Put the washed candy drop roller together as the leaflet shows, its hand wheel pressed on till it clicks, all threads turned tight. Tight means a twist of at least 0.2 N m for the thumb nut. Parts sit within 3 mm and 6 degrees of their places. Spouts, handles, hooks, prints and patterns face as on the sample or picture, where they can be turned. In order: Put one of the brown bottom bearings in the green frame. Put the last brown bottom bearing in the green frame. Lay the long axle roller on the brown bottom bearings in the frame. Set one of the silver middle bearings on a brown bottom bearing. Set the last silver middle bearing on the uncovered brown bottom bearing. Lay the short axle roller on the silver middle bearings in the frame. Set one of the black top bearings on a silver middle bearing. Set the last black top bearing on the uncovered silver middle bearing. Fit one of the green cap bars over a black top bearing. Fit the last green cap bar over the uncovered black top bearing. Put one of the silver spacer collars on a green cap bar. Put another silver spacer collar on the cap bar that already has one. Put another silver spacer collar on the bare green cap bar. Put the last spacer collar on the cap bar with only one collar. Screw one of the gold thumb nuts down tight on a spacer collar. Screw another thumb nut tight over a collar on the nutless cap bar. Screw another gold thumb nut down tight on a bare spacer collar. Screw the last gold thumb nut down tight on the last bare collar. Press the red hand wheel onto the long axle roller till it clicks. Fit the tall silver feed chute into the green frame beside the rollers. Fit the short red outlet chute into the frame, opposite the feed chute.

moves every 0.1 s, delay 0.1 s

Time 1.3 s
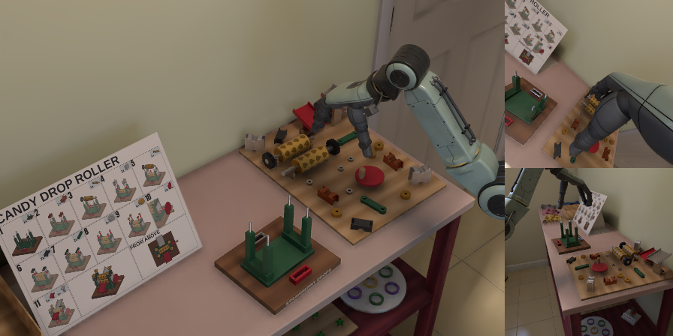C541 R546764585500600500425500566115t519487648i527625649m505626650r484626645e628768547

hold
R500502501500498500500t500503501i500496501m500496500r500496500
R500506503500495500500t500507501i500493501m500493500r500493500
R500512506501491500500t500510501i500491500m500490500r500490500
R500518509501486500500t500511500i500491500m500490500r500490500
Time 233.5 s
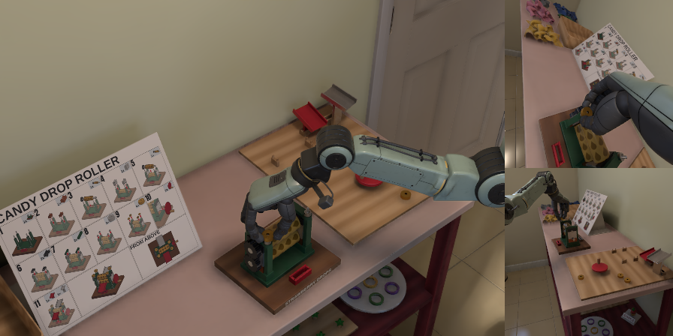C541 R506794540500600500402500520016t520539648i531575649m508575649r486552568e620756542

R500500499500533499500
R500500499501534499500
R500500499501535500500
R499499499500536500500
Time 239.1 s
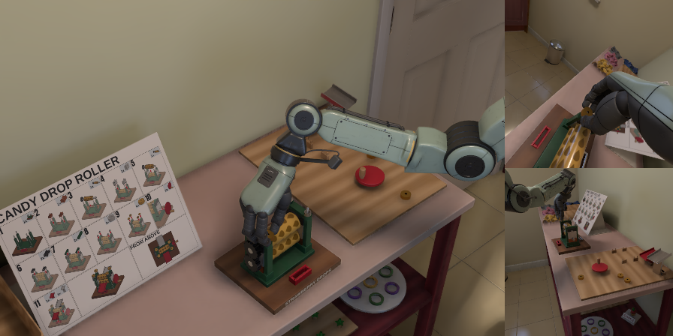C541 R506794540501600500423500436016t519539648i531575649m508575650r486551568e612751552

R500500499501534500500t504528489m499485494
R501500499501533500500
R500500499501532501500t504527490i498488496m500486494
R500500500501532500500t504526491
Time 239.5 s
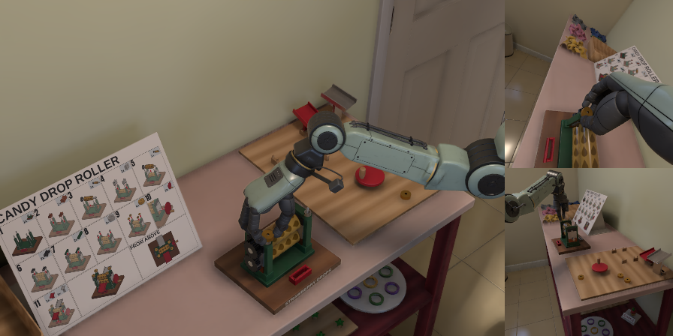C541 R506794540500600500402500482016t519539648i531575650m507575650r486552567e620756546

R500500500501531500500t504525491m500487494
R500500499501531500500
R500500499501532500500t503524491i498489496m499488495
R500500499501533499500
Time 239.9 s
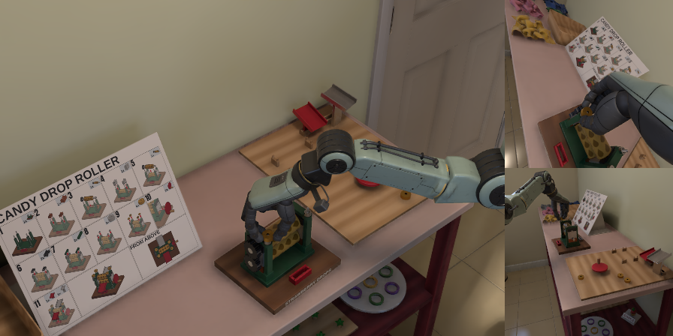C541 R506794540500600500405500531016t520539648i531575649m508574650r486552567e620756541

R500500499501534499500
R500500499501535500500t503526490i497487496m500487494
R499499500500536500500t503527490i497486496m500486494
R499499500500536499500t503528489
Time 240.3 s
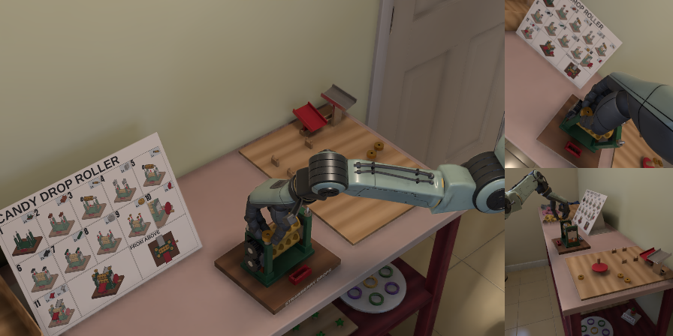C541 R506794540500600500434500575016t520539648i531575649m508574650r486552567e612751534

R499500500500535499500i498486495
R500500500500534500500t503527490
R500499500500533500500t503521493i498490497m499489496
R500499500500527499500t501508498i499496499m500496499
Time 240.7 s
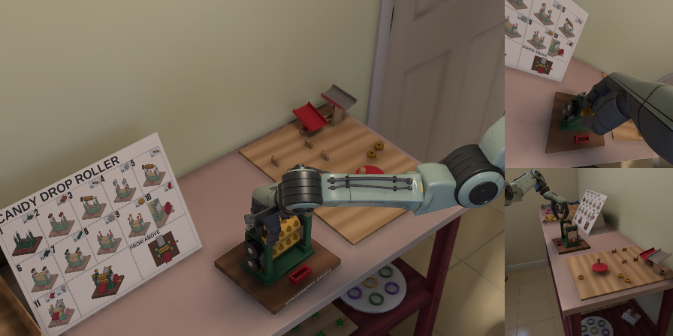C541 R506794539499600500482500598016t520539648i531575649m508574650r486552567e598739529

R500499500500518499500t500499500i499500500m501500500
R500499500500504500500i500501500m500501500
R501499500500490500500
R501500500500477500500t500500499i500501500m500501500
